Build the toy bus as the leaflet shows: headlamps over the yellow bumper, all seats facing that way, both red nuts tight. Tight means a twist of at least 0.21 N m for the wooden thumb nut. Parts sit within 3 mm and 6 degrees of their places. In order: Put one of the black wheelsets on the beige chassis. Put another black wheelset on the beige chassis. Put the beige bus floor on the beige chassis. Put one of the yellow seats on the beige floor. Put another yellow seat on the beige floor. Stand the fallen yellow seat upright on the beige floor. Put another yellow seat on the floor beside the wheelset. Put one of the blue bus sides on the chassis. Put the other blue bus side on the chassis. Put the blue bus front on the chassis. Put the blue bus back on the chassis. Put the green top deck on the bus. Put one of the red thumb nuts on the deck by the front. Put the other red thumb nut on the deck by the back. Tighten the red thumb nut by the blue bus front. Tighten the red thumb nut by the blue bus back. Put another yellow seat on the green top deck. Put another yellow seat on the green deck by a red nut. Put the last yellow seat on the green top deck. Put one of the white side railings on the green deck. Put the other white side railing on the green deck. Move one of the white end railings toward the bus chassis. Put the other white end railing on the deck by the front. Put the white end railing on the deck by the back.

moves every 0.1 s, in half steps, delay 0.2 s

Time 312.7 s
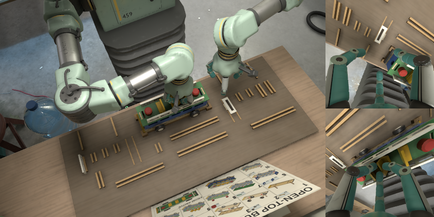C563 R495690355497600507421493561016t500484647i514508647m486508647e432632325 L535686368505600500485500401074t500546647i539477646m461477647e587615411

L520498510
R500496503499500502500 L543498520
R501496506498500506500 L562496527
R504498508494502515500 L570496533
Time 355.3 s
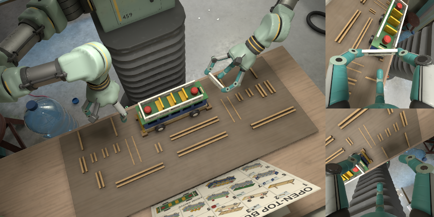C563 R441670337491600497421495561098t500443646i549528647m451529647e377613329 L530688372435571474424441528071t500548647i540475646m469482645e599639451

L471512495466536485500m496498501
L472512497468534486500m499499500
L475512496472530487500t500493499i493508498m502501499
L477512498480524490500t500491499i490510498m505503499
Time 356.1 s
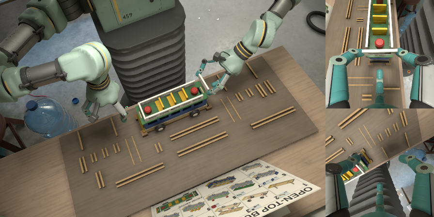C563 R441670337491600497421495561098t500443646i549528647m451529647e377613329 L522693370436572474434465567071t500548647i540475647m469482645e598642445

Lt500495500i497506500m496497501
Lt500496500m496498501
hold
Lt500495499i495507499m499500500
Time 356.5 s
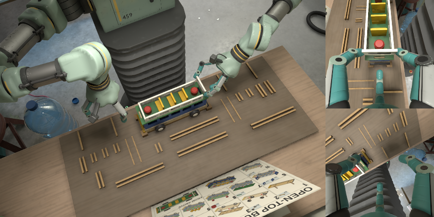C563 R441670337491600497421495561098t500443646i549528647m451529647e377613329 L520695370436572474435467568074t500548647i541475647m466480646e597643443

Lt500492499i491509498m503502499
Lt500491499i489510498m506503499
L496500499i490510498m505503499
L493504500t500492499i493509499m501501500
L493506500t500494499i496508499m497499500
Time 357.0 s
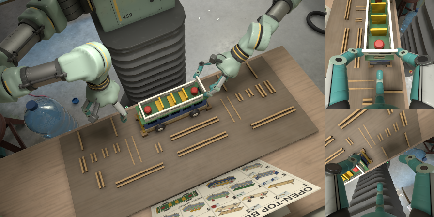C563 R441670337491600497421495561098t500443646i549528647m451529647e377613329 L520695370436572474435467568072t500548647i540475647m468481646e597643443

L493508500500498500500t500495500i497507500m496497501
L494508501t500496500i497506500m496497501
L494508501m497498501
hold
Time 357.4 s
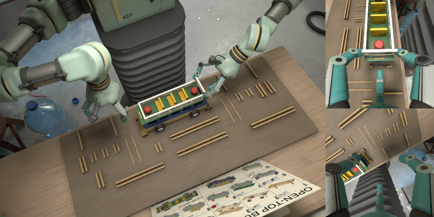C563 R441670337491600497421495561098t500443646i549528647m451529647e377613329 L519696369436572474435466568073t500548647i540475647m467481646e597644442

Lt500493499i493508499m502501499
Lt500492499i491510498m505503499
Lt500491499i490510498
Lt500493499i492509498m502501499
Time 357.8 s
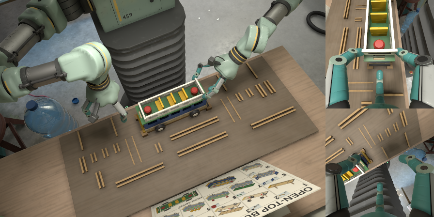C563 R441670337491600497421495561098t500443646i549528647m451529647e377613329 L519697369436572473434466567075t500548647i541475647m465479646e597644442

Lt500494499i494508499m498499500
Lt500495500i497507500m496498501
L500498500t500496500i497506500m495498501
Li497505500m496498501
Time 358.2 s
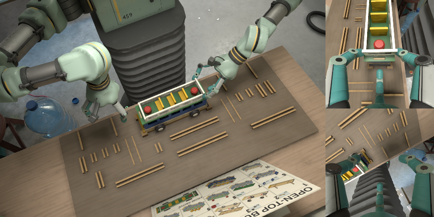C563 R441670337491600497421495561098t500443646i549528647m451529647e377613329 L519697369436572473434466567072t500548647i540475647m468482645e597644442

Lt500495499i495506499m499500500
L500500500t500492499i491509498m504502499
Lt500490499i489511498m507504499
L497502500i490510498m506503499
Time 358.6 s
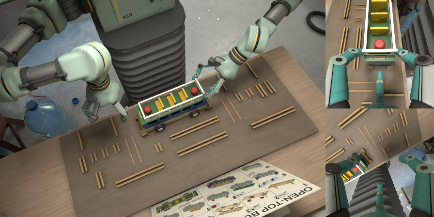C563 R441670337491600497421495561098t500443646i549528647m451529647e377613329 L519697369436572473434466567076t500548647i541475647m464479647e597644442

L497502500t500492499i492510499m502501500
Lt500494499i495509499m498498500
L499502502t500495500i496508500m496497501
Lt500496500i497506500m495497501
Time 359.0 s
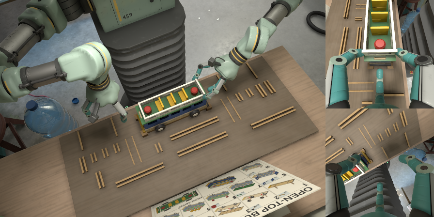C563 R441670337491600497421495561098t500443646i549528647m451529647e377613329 L519698369436572473434466567070t500548647i540475647m470483646e597645441

Lm496498501
hold
Lt500494499i494507498m501501499
Lt500492499i491509498m504502499
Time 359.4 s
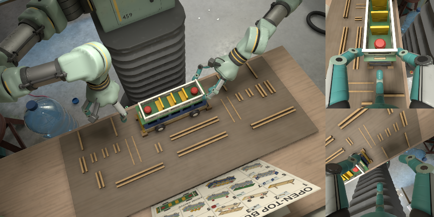C563 R441670337491600497421495561098t500443646i549528647m451529647e377613329 L519698369436572473434466567075t500548647i541475647m465480646e597645442

Lt500491499m505503499
Lt500492499m503502500
Lt500494499i495508499m499499500
L498500503t500495500i496507500m496498501
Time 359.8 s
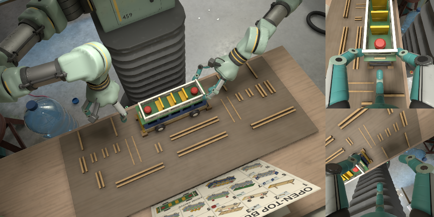C563 R441670337491600497421495561098t500443646i549528647m451529647e377613329 L519698369436572473434466567072t500548647i540475646m467481646e597645442

L498502503t500496500i497506500
L498504503i497505500m496498501
L499504502i496506500m499499500
L499504502t500493499i493508499m502501499
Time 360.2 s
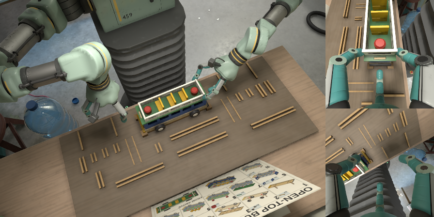C563 R441670337491600497421495561098t500443646i549528647m451529647e377613329 L519699369436572473434466567074t500548647i541475647m466480646e597645442

Lt500492499i491509498m504502499
Lt500491499i490510498m505503499
Lt500492499i492509498m502501499
Lt500493499i494508499m499500500
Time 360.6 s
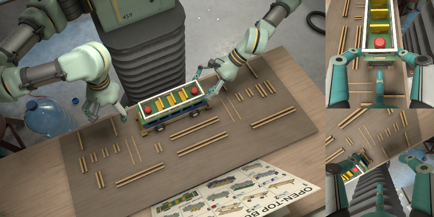C563 R441670337491600497421495561098t500443646i549528647m451529647e377613329 L519699369436572473434466567074t500548647i541475647m466480646e597645442

Lt500495499i495507499m497498500
Li496506500m496498501
Lt500496500i497505500m496498501
Lt500497500i497504500m498499501
Lt500499500i498501500m501500500
